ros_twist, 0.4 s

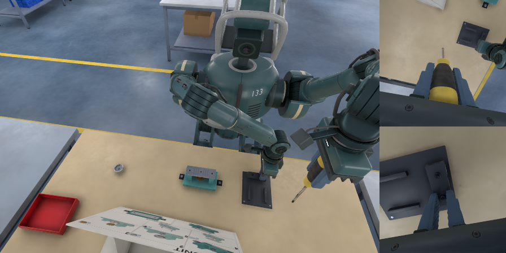R 279 138 30, 1 0 -100, -100 0 -1, 14. L 479 159 380, -1 0 -100, -100 -5 1, 29. Base. Camera 758 -59 790, -66 -13 -74, -18 98 -1

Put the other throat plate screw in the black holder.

right_twist: {linear: {x: 0.000, y: 0.000, z: 0.016}, angular: {x: 0.00, y: 0.00, z: 0.00}}
right_gripper: {position: 0.023}
left_twist: {linear: {x: 0.000, y: 0.000, z: 0.000}, angular: {x: 0.00, y: 0.00, z: 0.00}}
left_gripper: {position: 0.000}
cmd_vel: {linear: {x: 0.000, y: 0.000}, angular: {z: 0.000}}
